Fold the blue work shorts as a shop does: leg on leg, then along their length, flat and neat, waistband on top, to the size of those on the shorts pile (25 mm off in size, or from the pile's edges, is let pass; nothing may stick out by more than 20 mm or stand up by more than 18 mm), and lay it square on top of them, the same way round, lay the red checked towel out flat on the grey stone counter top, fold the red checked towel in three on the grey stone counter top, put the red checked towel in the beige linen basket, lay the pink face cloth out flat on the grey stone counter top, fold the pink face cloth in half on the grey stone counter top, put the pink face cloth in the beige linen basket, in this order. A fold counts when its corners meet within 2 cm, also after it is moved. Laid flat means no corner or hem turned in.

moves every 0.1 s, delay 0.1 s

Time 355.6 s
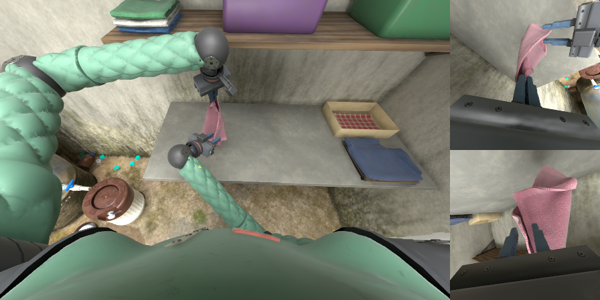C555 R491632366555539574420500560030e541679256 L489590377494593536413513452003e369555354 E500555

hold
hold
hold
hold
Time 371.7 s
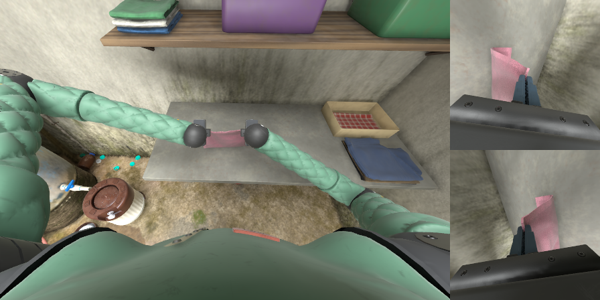C555 R529639380502568573498573432003e634645289 L474639381503568573503427568003e355559344 E500555

R500513485503500500500 L500512485502500500500
R500512485502500500500 L500511485502500500500
R500512485502500500500 L500512484503500500500e504512501
R500511485502500500500 L500512485
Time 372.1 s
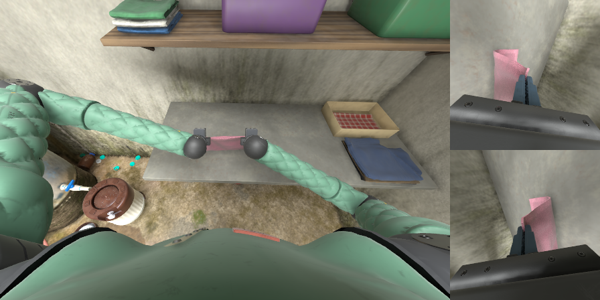C555 R529645373502566576498576435003e637647282 L474645374503565576502424565003e355565344 E500555

R500512485502500500500 L500512485502500500500
R500512486503500500500 L500512485502500500500
R500512486503500500500 L500512486503500500500
R500513485 L500512486503500500500
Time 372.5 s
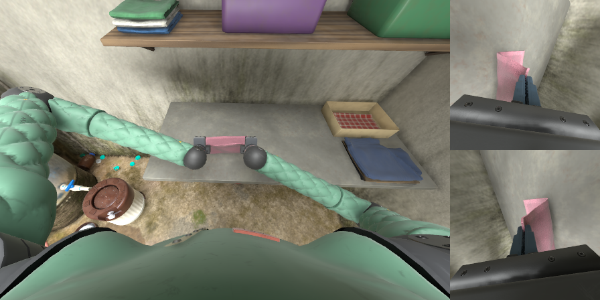C555 R529651367502563578498578437003e638649276 L474651368503563578502422563003e356571344 E500555

R500512485502500500500 L500512486503500500500e505512501
R500512486503500500500 L500513485
R500513486503500500500 L500512486502500500500
R500513485503500500500 L500512486503500500500
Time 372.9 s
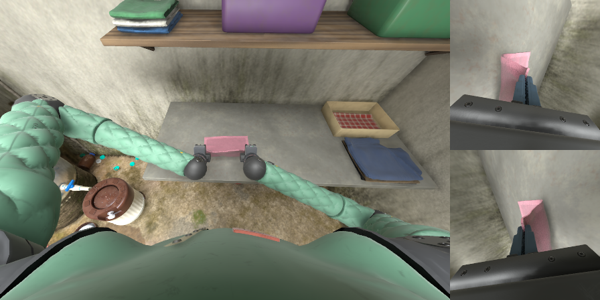C555 R529657361502560580498580440003e640650269 L474657363503560580502420560003e358577343 E500555

R500513485 L499513485503500500500
R500512486502500499500 L499512486502500500500
R500513486503500499500 L500513486502500500500e506512500
R500512486503500500500 L500513486503500500500e506513500
